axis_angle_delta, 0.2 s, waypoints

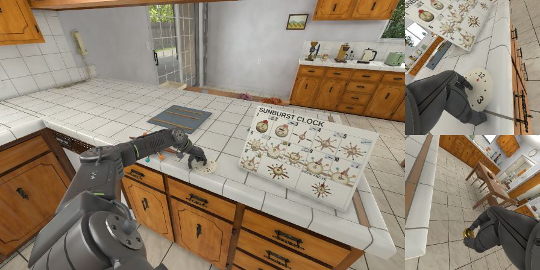R 742 -202 107, 0 0 -100, 95 -32 0, 8, tips 13 26 104, 12 56 106, 5 38 53, -9 36 47, -18 35 42. L 498 526 13, -2 1 -100, -91 42 3, 37, tips 13 -6 105, 12 -74 105, 5 -37 62, -9 -34 55, -18 -33 50. Base. Head 48 33. Camera 114 67 570, 56 62 -54, 74 -67 0

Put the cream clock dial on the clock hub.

right position: 0.0 0.0 0.0; rotation: -0.99 -0.07 0.16 0.1; gripper: 0.0; thumb: 0.2 1.5 -0.5; index: 0.2 -1.6 -0.5; middle: 0.0 0.0 0.0; ring: 0.0 -0.1 0.0; little: 0.0 0.0 0.0
left position: -1.9 0.0 -0.1; rotation: 0.11 0.17 0.98 2.5; gripper: 3.5; thumb: 0.1 0.1 0.0; index: 0.1 0.4 0.1; middle: 0.0 0.0 0.0; ring: 0.0 0.0 0.0; little: 0.0 0.0 0.0
base: 0.0 0.0 0.0
head: -0.1 0.0
